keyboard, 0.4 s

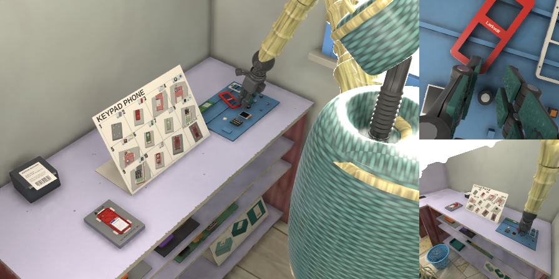R 159 1222 1674, -24 95 20, 64 0 77, 29. Camera 1264, 1 65 76, 100 -1 0

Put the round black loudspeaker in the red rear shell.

> d1 x12
